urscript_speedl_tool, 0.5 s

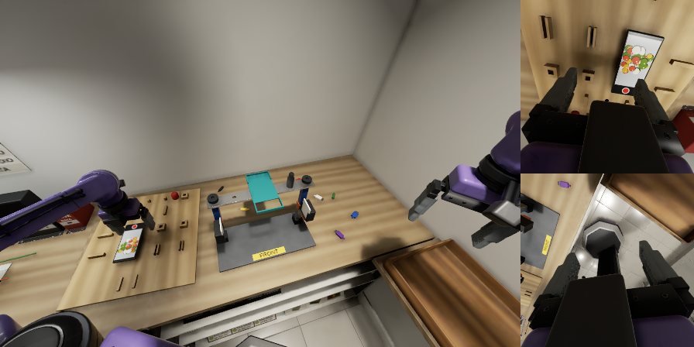R 363 326 197, 0 100 0, 84 0 -55, 94. L -419 568 334, 0 100 0, -98 0 -19, 88. Base. Camera 683, 0 69 73, 100 0 0

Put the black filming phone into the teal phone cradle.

speedl(in_tool([0.000, 0.000, 0.000, 0.00, 0.00, 0.00]), a=5) # right
rq_move(0) # right
speedl(in_tool([-0.016, 0.088, 0.073, 0.00, 0.00, -1.35]), a=5) # left
rq_move(15) # left
set_base([0.000, 0.000, 0.000])
